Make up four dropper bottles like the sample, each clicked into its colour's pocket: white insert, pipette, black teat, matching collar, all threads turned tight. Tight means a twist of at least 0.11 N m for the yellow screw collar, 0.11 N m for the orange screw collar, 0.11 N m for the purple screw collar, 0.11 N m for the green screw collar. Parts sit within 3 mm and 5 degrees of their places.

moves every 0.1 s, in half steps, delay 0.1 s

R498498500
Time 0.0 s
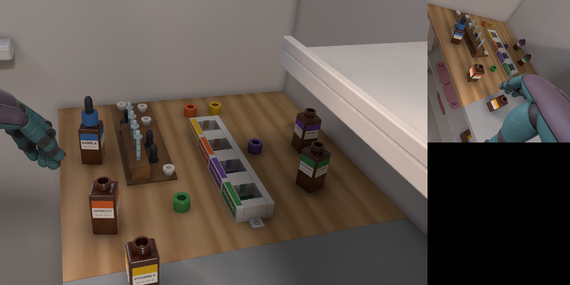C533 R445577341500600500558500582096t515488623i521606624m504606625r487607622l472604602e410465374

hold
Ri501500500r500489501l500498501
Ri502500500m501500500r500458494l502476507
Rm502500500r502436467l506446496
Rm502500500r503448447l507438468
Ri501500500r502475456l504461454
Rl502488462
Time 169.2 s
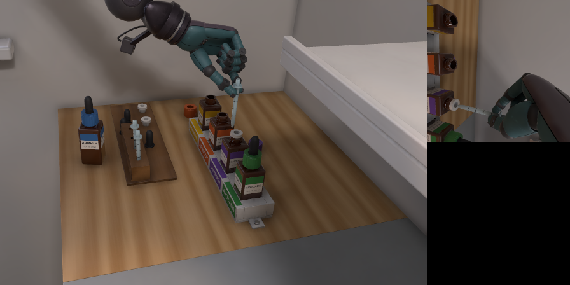C533 R515588428559567455562497578000t517536625i516554625m506544566r490542559l478541553e411485427

Rm500500501r500499501l501500501
Ri501495498
Rm500500502r500499502l501499502
hold
hold
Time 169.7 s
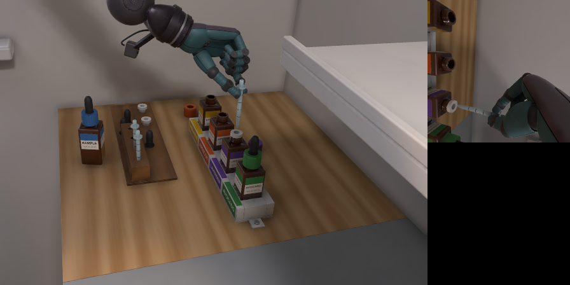C533 R516588428561565455562496578000t517536625i516554625m506544567r490541559l479541554e411487429

R501500496
hold
R501500496
hold
hold
R498502498497500504500
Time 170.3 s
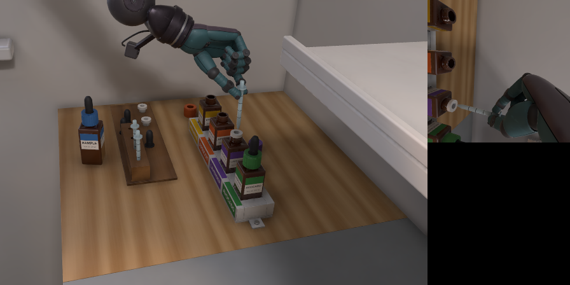C533 R517588428561565455562497578000t517536625i516554625m506544568r490541560l479540555e411487429

R500504498495500505500
R500506498495500505500
R500508498
R500512498
R498516498
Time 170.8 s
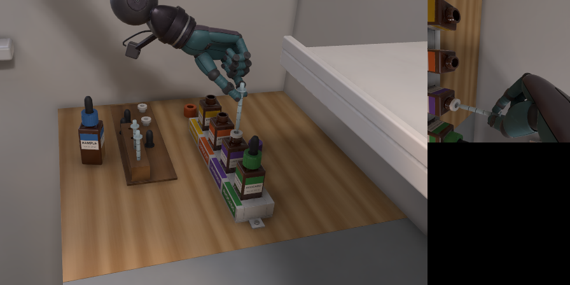C533 R517590428559566453562500578000t517536625i516554625m506544568r490541560l479540555e412487430

R498518498
R498520498
hold
hold
hold
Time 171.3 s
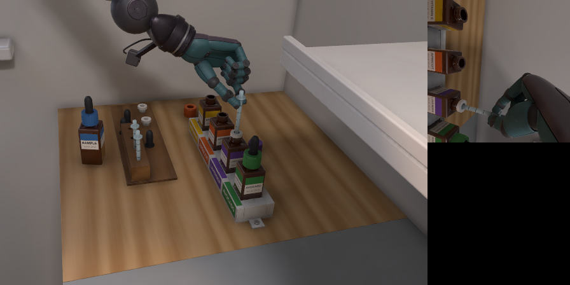C533 R517593428559566453562500578000t517536625i516554625m506544568r490541560l479540555e413489431

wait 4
R500498500
hold
hold
hold
R498506498
R498516498
R498534498
R498548498
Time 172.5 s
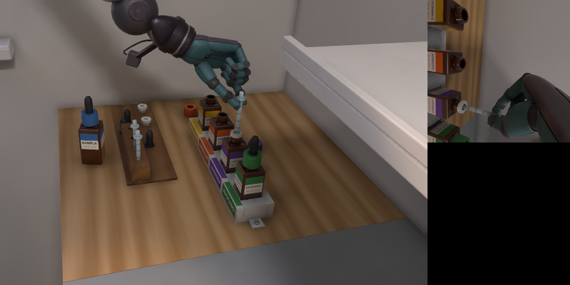C533 R517594428559566453562500578000t517536625i516554625m506544568r490541560l479540555e414490431

R498560498
R498560498
R498550498
R498536500
R498520500
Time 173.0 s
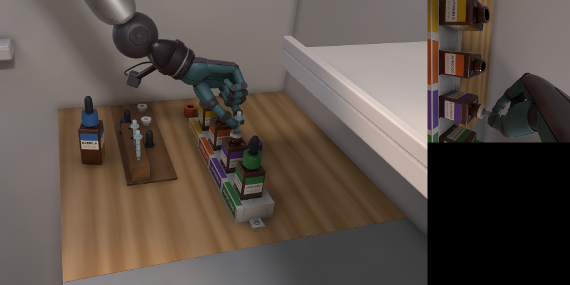C533 R517605428559566453562500578000t517536625i516554625m506544568r490541560l479540555e419497435

hold
hold
hold
Rt501504498i500497499
R500498498t500501500i500499500
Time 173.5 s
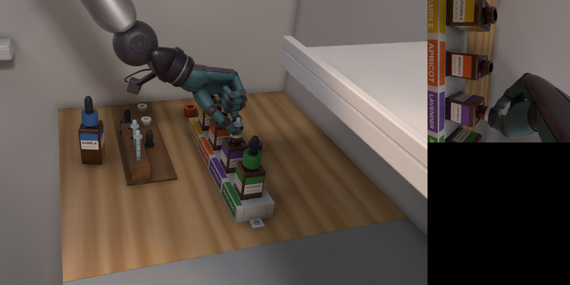C533 R517607428559566453562500578000t516536625i516554625m506544568r490541560l479540555e420499436

Rt500499500i500501500
R500496498t500497500i500503500
R498486498t500495500i499505500
R498468498t500488499i499513499m500500502r500500502l500500502
R498440498t499492500i499510500m500499504r500498503l500500503
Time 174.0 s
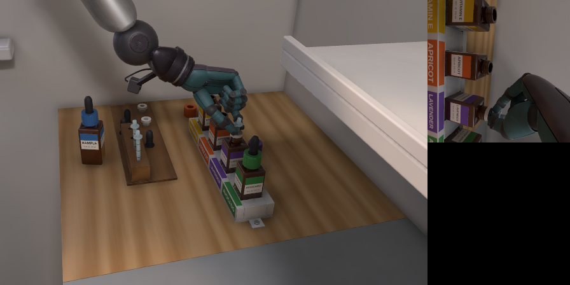C533 R517607428559566453562500578002t516533625i516557626m506544568r490541560l479540555e419499436

R498416498r500498503
R498414498t499500500m500499503r500499503
R498430498m500500502l500500502
R496476499m500500502
R498518500r500501502
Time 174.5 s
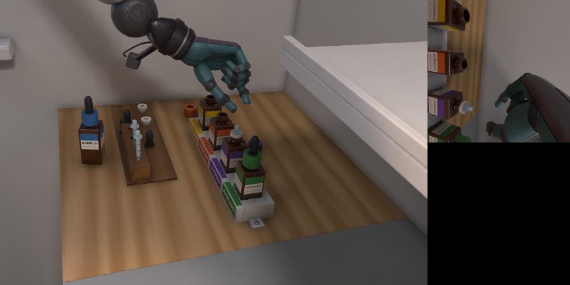C533 R517593428559566453562500578014t515526625i515567625m506543572r490540564l478540558e413490431

R498544500l501499501
R500546500m500501501r500500501
R498532498
R498516498
hold
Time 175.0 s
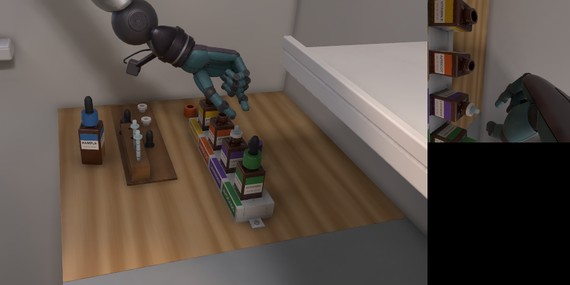C533 R516599428559566453562500578014t515526625i515567626m506544574r490540566l479539560e415493434

hold
hold
hold
Rt500496501i500506501m499500504
Rt500485502i500518502m499504522
Rt500472501i502528501m498526543
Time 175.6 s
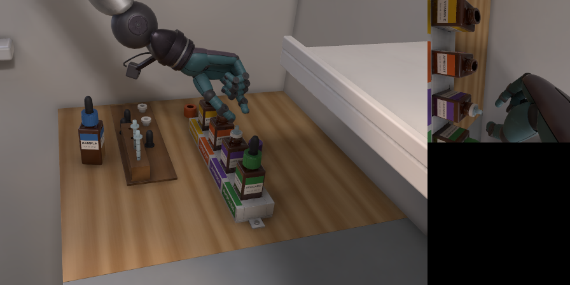C533 R516600428559566453562500578018t515524625i515570626m506544577r490540566l479539560e416494434

Rt500467498i506529498m499551545
Rt500475496i506521496m499557528
Rt500487497i506511497m502536508
Ri504505499m502518500
hold
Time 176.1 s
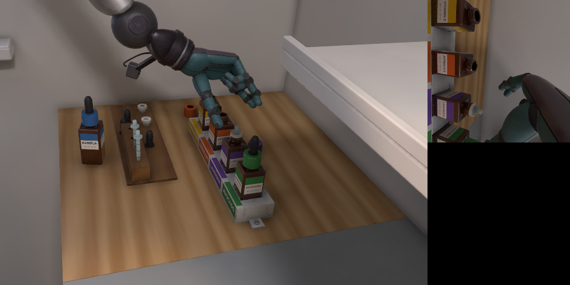C533 R516600428559566453562500578096t515488623i522605624m505601625r490540566l479539560e416494434

R496500499t500505501i501492501m501493500
R487500504504500503500t500511501i500485501m500488500
R474500512509502507500t500515501i500487501m500488500
R449500526516504515500t500513500i500489500m500488500
R427500539523506522500t500512500i500488500m500488500
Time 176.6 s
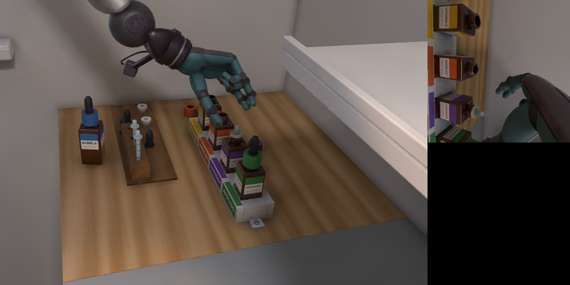C533 R514600429557568455563499578077t515501624i524592626m506593625r490540566l479539560e415493433

R404502554528506527500t500513500i500489500m500488500
R391502560533508532500t500513500i500489500m500488500
R387504563535508534500t500511500i500488500m500488500
R385504563535510536500t500510500i500488500m500488500
R385504563533510536500t500509500i500494500m500495500
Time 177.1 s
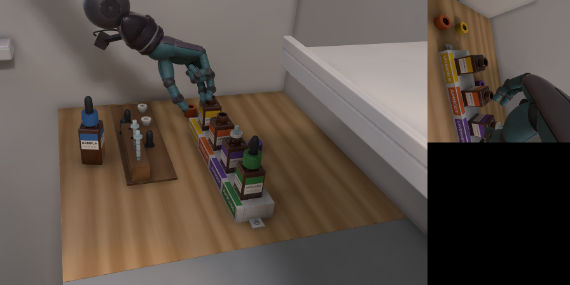C533 R494601441540586468567496574040t515518624i524574626m506574625r490540566l479539560e410484426

R384504565533512536500t500508500i500494500m500495500
R384506565533512536500t500501499i500497499m500497499r500500499
R387512563533512538500t500504499i500494499m500494499r500500497l500500498
R391530560531510537500t500501500i500499500m500499500r500501500l500500499
R398552555529510535500t500505500i500498500m500499500r500501499l500500499
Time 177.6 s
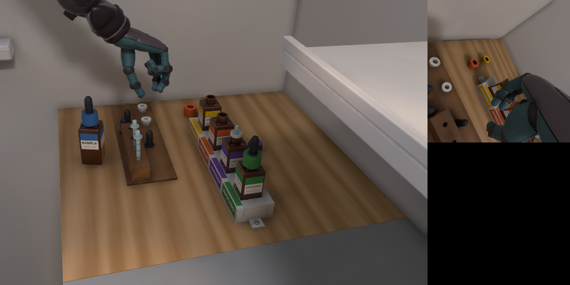C533 R471604455516598487574497568024t515526624i524565625m506565625r490540565l479539559e406477419

R420578542522508526500t500501501i500501501m500501501r500500502l500500501
R445592530515506519500t500502500i500499500m500498500r500500501e585554512
R467584515t500499500i500501500m500501500e576556516
R485564506505502505500m500501500e559546513
R494536501m500501500e533528509
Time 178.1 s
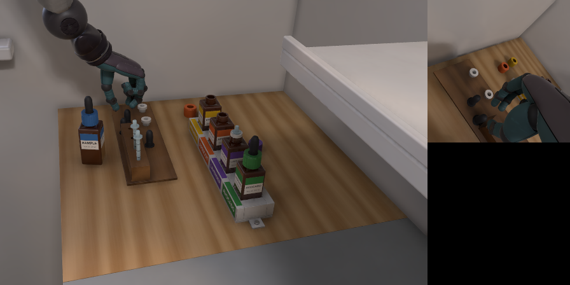C533 R457619463501600499577500564021t515529624i524565625m506565625r490540566l478539559e418484418

Re515516504
hold
hold
hold
R501504496
R499512496
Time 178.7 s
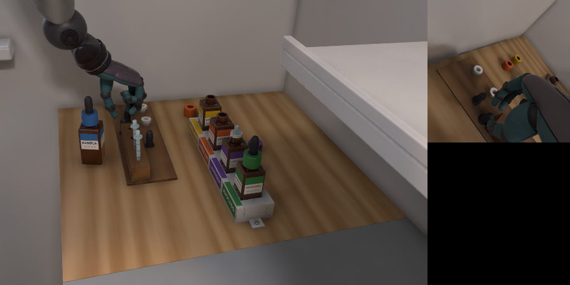C533 R456622464500600500577500564023t515528624i524565625m506566625r490540566l478539559e422487419

R499524496
R499534496t500504500i500495500m500495500
R501534496
R500528498t500504500i500495500m500495500
Rt500504500i500495500m500495500
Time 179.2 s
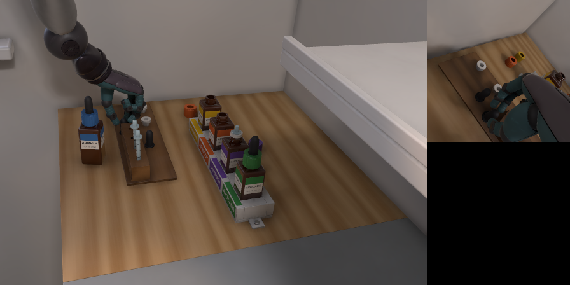C533 R457628463500600500577500564015t515531624i524561625m506562625r490540566l478539559e425491421

R498506498i500495500m500495500
Rt500503500i500495500m500495500
Rt500499500i500494500m500500499
Rt500503499i499499499m500499499
Rt500507498i499499499m500498499r500500497l501501498
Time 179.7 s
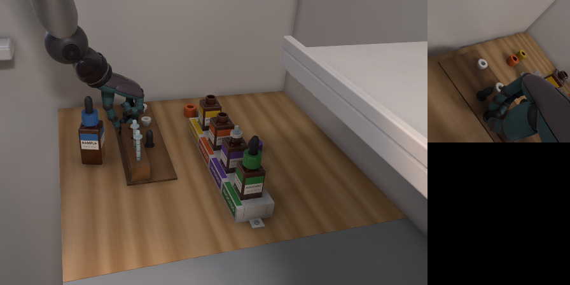C533 R456629463500600500577500564010t515532625i524556626m506558625r490540566l478539559e427493422

Rt501506499
Rr500500497l501500497
Ri500497499r500500497l500500498
Rt500504499l500500498
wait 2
R498488498
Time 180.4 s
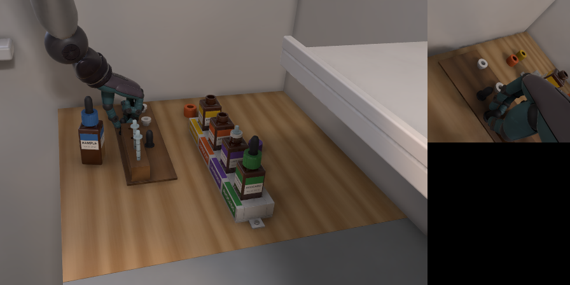C533 R456629463500600500577500564008t515534624i524557625m506558625r490540561l479540555e427493422

R500474498
R505444497t500505499m500497499r500501499l500500499
R511418492
R527396482
R545388471500502500500
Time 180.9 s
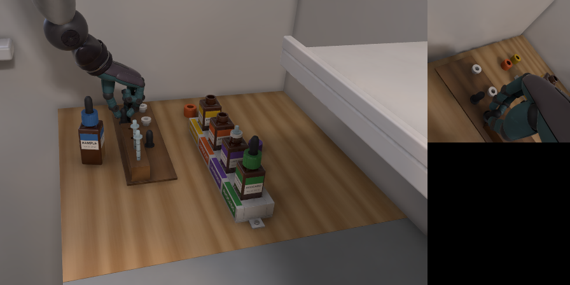C533 R457620463501600500577500564008t515533625i524557625m506557625r490541560l478540555e422487419

R567396458500504500500
R585408449500506500500r500501499
R599422441500506500500l500501499
R605430436500506500500t501506498
R608436434500506498500m500496498
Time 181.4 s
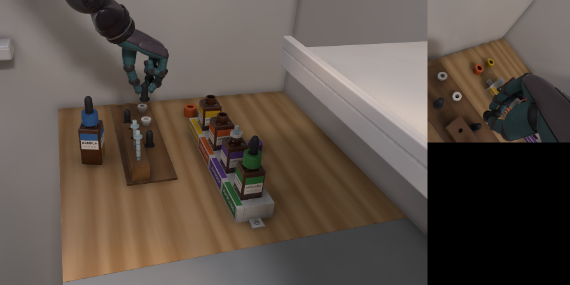C533 R472601454501600500579500562008t515534625i524557625m506557625r490542560l478540554e416476404

R608438432500506498500
R608440432498506498500
R608440432500508498500
R608440432500508498500
R608444434500508498500
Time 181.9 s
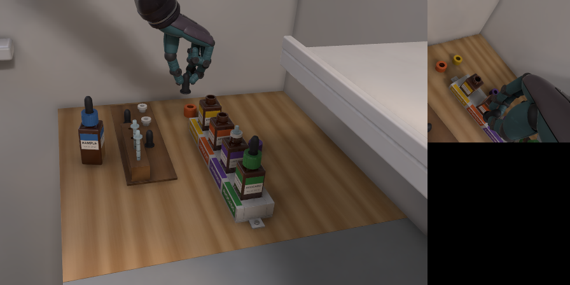C533 R494589441502600500582499558008t516534624i524557625m507557625r490542559l478541554e419475391

R610460432500506498500
R605486436500506498500
R586526445
R559558463500504498500
R530566478
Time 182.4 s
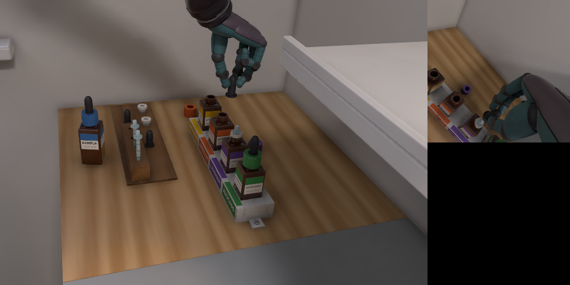C533 R514586428502600500584498554008t516534624i524557625m507557625r490542559l478541554e427479382

R512556490
R503532496
hold
hold
hold
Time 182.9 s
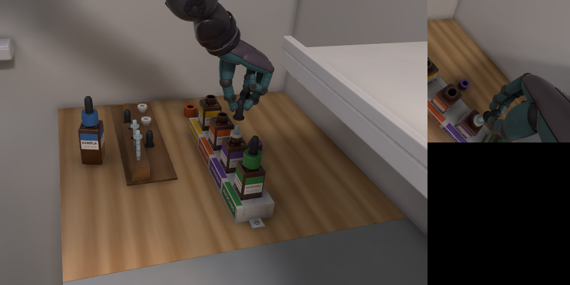C533 R517594426503600500584498554008t516534624i524557625m507557625r490542559l478541554e434485381

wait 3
R496498499
hold
hold
R496506499
R496514499
R498520500498500500500
R498522500
R498520500
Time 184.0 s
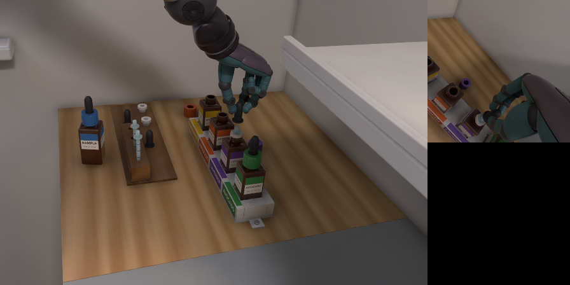C533 R517596427503600500584498554008t516534624i524557625m507557625r490542559l478541554e435486381

R498520498500500500500t499505498
R498520498
R498518498
hold
hold
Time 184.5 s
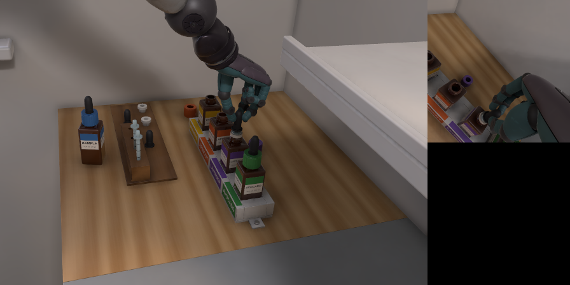C533 R517601426503600499584498554008t515534624i524556625m507557625r490542559l478541554e437488381

hold
R496500499
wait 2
R498498500t500503500i500499500m500498499
R498496500t500501500i500499500m500499500
Rt500498500i500502500m500502500
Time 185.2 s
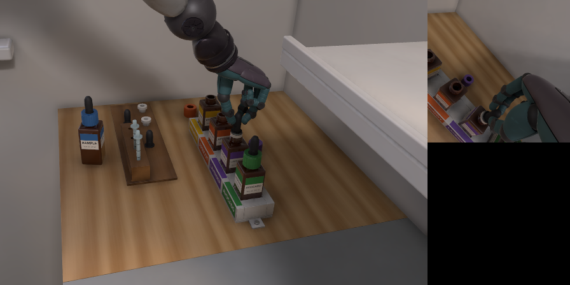C533 R517602426503600499584498554008t515533624i524556625m507557625r490542559l478541554e438489381

Rt500496500i500505500m500505500
Rt500493500i500511500m500510500r500499502l500500501
R498496498r500500502l500500502
R498488498t500498500i500506500r500500502
R498474500t500497500i499505500m500505500r500500502
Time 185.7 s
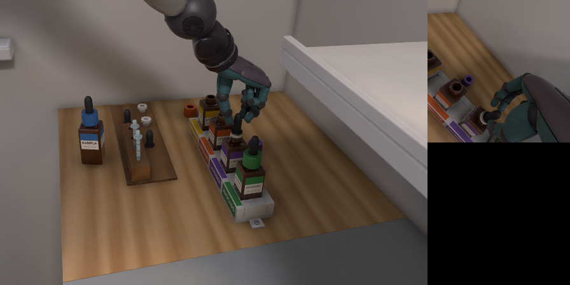C533 R517601427503600499584498554024t515527624i524565625m507566625r490541561l478541555e437489381

R499446504500498500500t500492500i499508500m500508500l500500502
R504428513500494500500r500500502
R516436539500484500500i500505500r500500502
R530464566500474502500l500500501
R539512585499466504500r500500502
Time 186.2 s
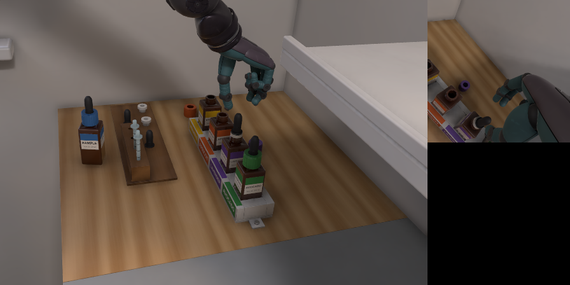C533 R518592428503600499583498556040t515519624i523575626m507575625r490542563l478541557e434485381

R544550590501464504500r500499501
R541578586502464502500r500499502l501498502
R538594581502466500500
R531604570502472500500
R525614557502478500500
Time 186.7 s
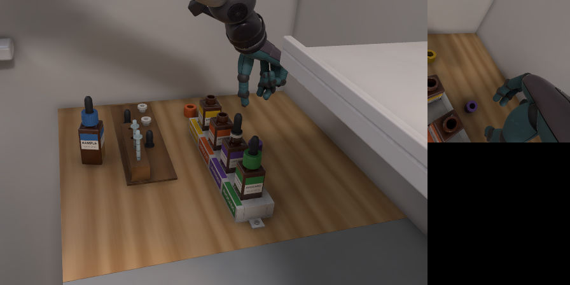C533 R527601445500600499567500574042t515518624i524575626m507575625r490540566l479539559e447501384

R516614539502484500500
R510606526
R504582513500494500500
R501556506
R498530502
